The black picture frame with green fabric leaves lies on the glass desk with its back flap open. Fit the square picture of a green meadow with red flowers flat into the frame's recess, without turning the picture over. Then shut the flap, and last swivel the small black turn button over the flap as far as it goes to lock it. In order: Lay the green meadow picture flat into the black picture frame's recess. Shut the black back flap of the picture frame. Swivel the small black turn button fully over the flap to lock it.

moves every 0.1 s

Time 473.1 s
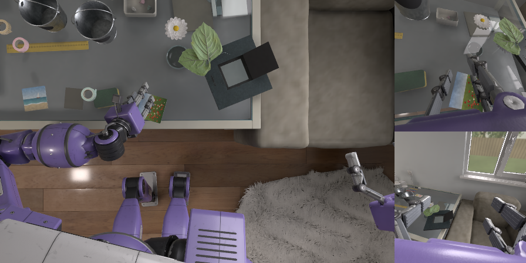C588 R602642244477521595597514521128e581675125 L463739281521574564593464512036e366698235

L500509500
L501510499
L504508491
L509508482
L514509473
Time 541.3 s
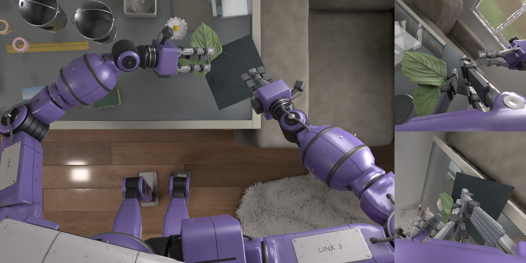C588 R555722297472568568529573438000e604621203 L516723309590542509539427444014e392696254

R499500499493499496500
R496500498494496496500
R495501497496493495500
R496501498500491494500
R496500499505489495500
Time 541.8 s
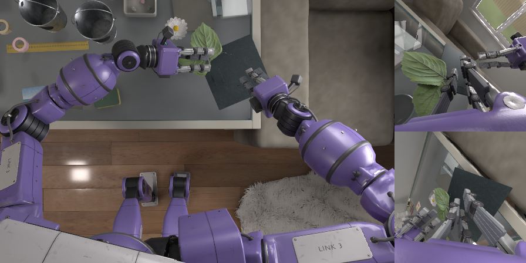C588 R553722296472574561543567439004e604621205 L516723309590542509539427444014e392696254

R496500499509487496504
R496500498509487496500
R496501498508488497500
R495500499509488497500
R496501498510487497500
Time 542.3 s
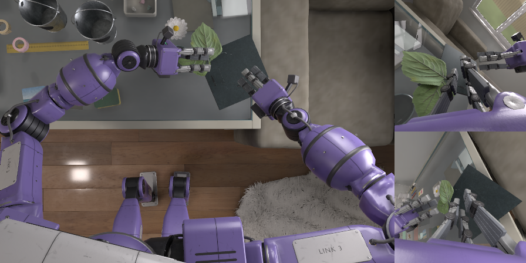C588 R550722296461566565559572463006e605623202 L516723309590542509539427444014e392696254

R497500498511487496500
R497499499511486496500
R495499499511486496500
R496500499511486496500e505538475 L500500501
R496501498511486497500 L502500501503499500500
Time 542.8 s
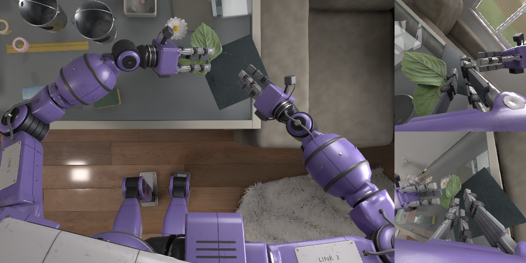C588 R548722295448556565570571495006e609640190 L516723310590542510540427444014e392697255

R497501498511486497503 L504500502508498501500
R495499499511486496500 L506498504513498502500
R495500498511486496500 L507500504515497503500
R495500498511486497500 L508500505516496503500
R495500498511486497500 L509500504517497502500e504500498
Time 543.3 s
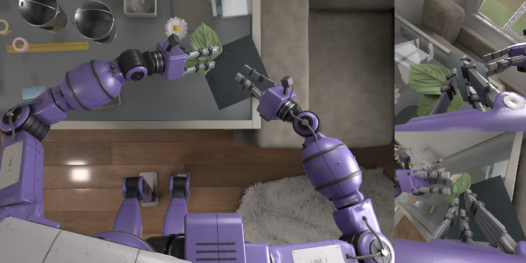C588 R546722293435547560572564528008e607661180 L520723312588541525546446430014e392697255

R495499499511487496500 L509499504517497502500e504501497
R495500499510487496500 L508499504517497502500e506506495
R495501498510486496500 L507502504517496503500e508513492
R495500498511486497503 L508501504517497503500e510514491
R495500497511487497500 L511502502513502503500e507495507
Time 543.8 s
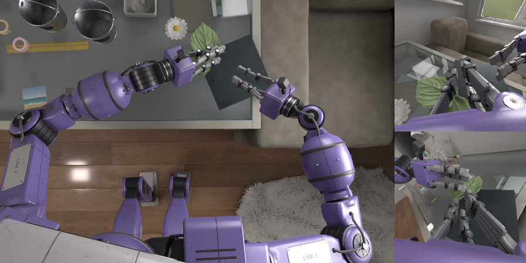C588 R543722292423540550564550558008e603675180 L525723313584535541551472419014e396701252

R494500497512487497500 L513503502507508503500e503467529
R494500498511488497500 L513505502502513503500e505444543
R495501499510489498500 L512508501499514503500e513427548
R496500498509489498500 L511507502499513503500
R496500498509490498500 L508507504499513504500
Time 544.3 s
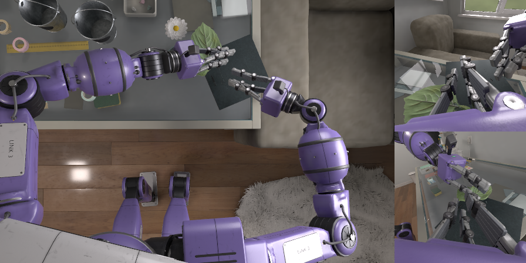C588 R541722291415535540551534579011e599684183 L532727314590538522532477408014e402672272

R495500498509490498500 L507506505499513504500
R495500498510489497500 L506504505500511504500
R495501497511488497500 L506506502499510504500
R494500497512487497500 L504508501499507503500
R494501498512486497503 L502510500
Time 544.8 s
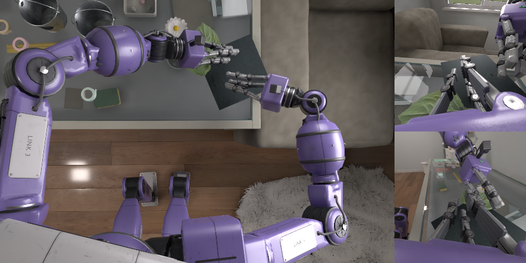C588 R538722290409532527533513594011e596689189 L535730316590542506517477404014e424648280

R494501498511487497500 L500512499
R494501498511487497500 L500511500
R495503498512487496500 L500509499
R494504499512487496500 L500510499
R493507500511487495500 L500514499
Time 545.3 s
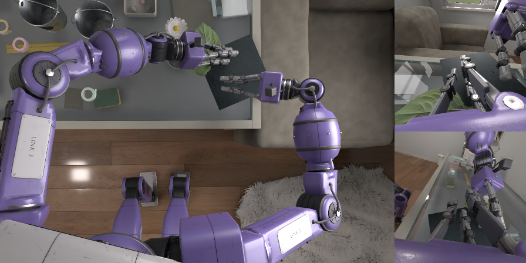C588 R534723289407534511508490599014e593692197 L535733316591541506517477404014e425651279

R493510502511487494500 L500517499
R494512503511488494500 L500519499
R494512503510488493500
R495511504509490494500
R497509504507492496500
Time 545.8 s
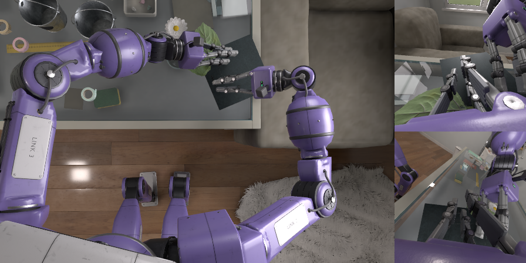C588 R530729289410543499485471595014e590693206 L535733316591540505516476404015e426652279

R499506503504495497500
hold
R501501502500500500500
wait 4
R502502503
hold
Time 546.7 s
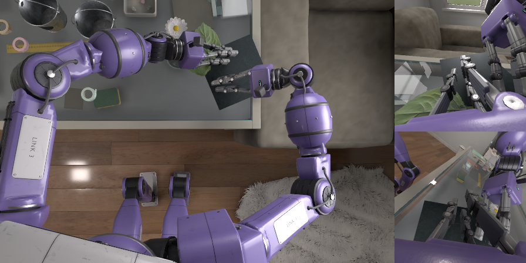C588 R530730290411545497482469593014e590693208 L535733316591540505516476404015e426652279

hold
hold
R502505503
R502510503
R501511502
R501509502
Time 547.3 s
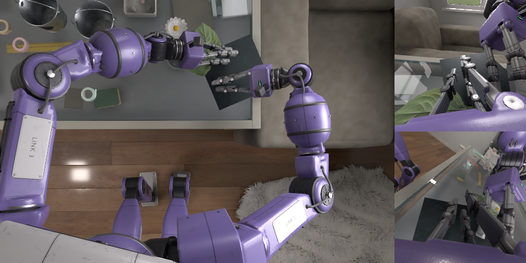C588 R530732290411545497482469593014e589694209 L535733316591540505516476404015e426652279

R502509502
R502512502
R503516503
R504519503
R505521504498501498500
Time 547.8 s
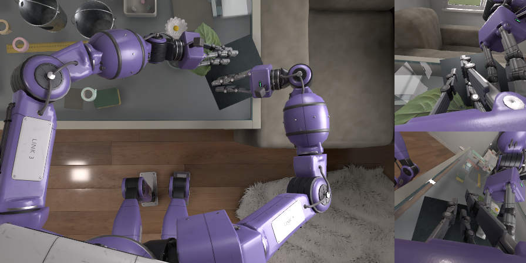C588 R531733290410543497482467593014e588695209 L535733316591540506516477404014e426653279

R507522505498502497500
R507522506497507497500
R508522506497512496500
R508522506497514496500
R509522505496515496500
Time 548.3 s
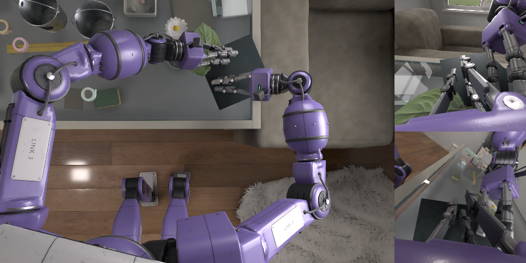C588 R530733290409541508493466594014e588696204 L535733316592540506516477404014e426653279

R510522505496511495500
R511522504
hold
hold
R513522506497501495500
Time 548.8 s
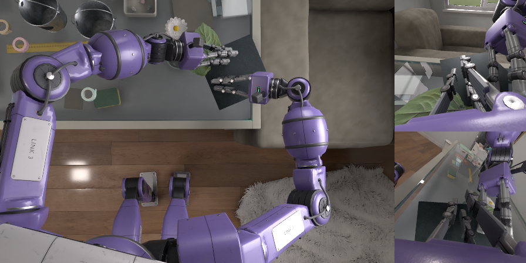C588 R530733291409540513499467594014e589697200 L535733316592540506516477404014e426653279

R514522507497499495500
hold
hold
R513523507
hold
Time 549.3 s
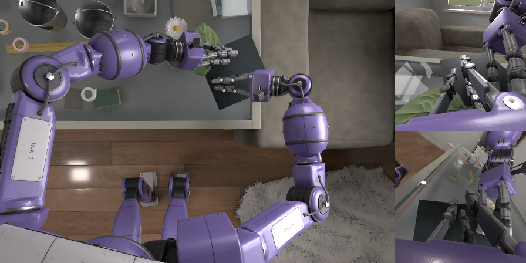C588 R530733291408539510496467594013e588697203 L535733316592540506517477404014e426653279

hold
R514523507497505493500
R515523507497506493500
hold
hold
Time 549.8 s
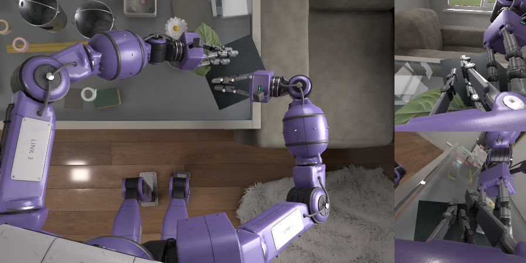C588 R530733291409539511498467595013e589697202 L535733316592540506517477404014e426653279

hold
hold
hold
hold
hold
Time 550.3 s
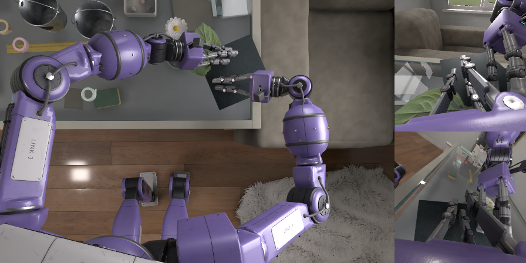C588 R531733291409539512498467594013e589697202 L535733316592540506517477404014e426653279

hold
hold
hold
hold
hold
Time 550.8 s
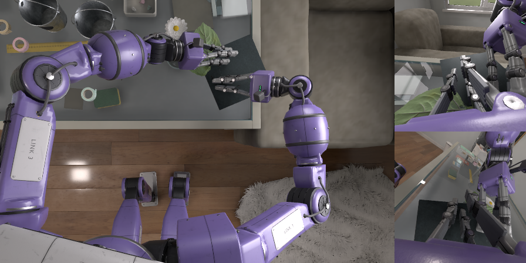C588 R531733291409540512498467594014e589697202 L535733316592540506517477404014e426653279

hold
R513522507497504494500
hold
hold
hold
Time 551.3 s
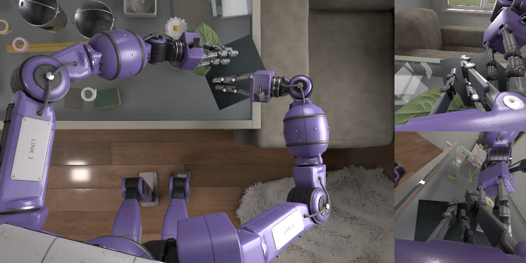C588 R531733291409539512499468595014e589697201 L535733316592540506517477404014e426653279

hold
hold
hold
R513521505498498494500
R514519505498494494500
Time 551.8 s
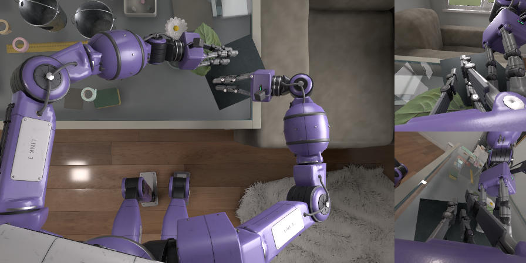C588 R531733291409540508494467594014e589696203 L535733316592540506517477404014e426653279

R513519506498496494500
hold
hold
R509519503497510494500
R508520501497518495500
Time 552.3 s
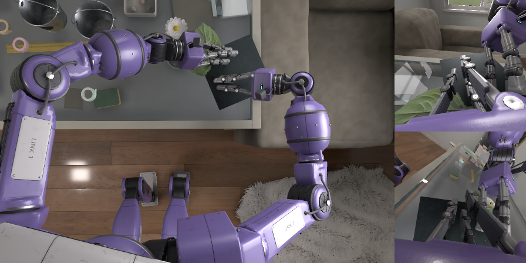C588 R532733291410541512497467594015e589696204 L535733316592540506516477404015e426653279

R508521500497521495500
R509522500496521496500 L501519499
R509522500495521496500
R509522500494521496500
R510522500494520497500
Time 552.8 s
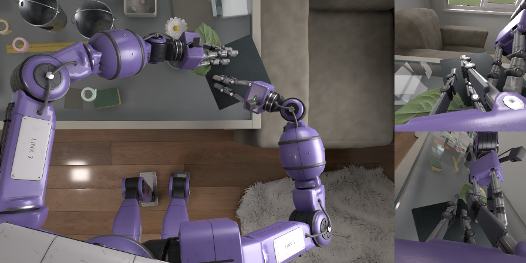C588 R531733292419541542529466589015e590697185 L535733316592540506516477404014e426653279

R510522499494520497500
R510522498494521497500
R510522498494521497500
R511523498493521498500
R511522497493519498500
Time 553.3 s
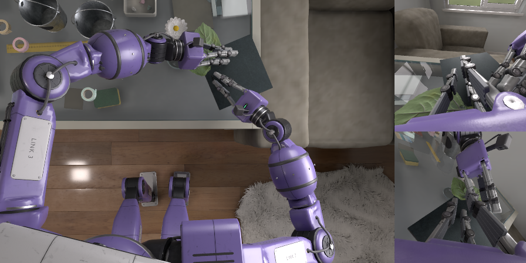C588 R530733293438540568558466574015e591695173 L535733316592540506516477404014e426653279

R510522496493512499500
R510521495493505499500
hold
hold
R506516498
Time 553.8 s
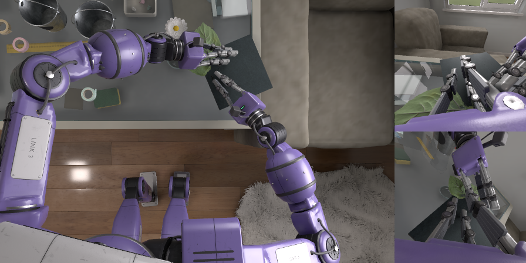C588 R530733293443540571563466570015e593692171 L535733316592540506516476404015e426653279

R503510502
R502504503
R501499502496499500500
R500496499497492500500
R499494496498486500500
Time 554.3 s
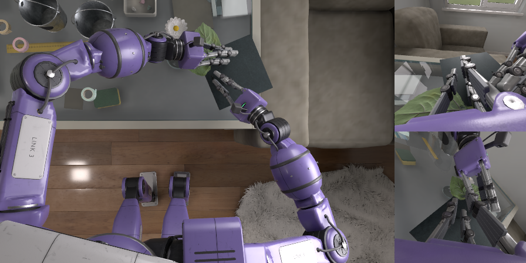C588 R530731293439545565557469576014e596688175 L535733316591540505516476404015e425652279

R499496498499490500500
R499499500500496501500
hold
hold
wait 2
R501503502
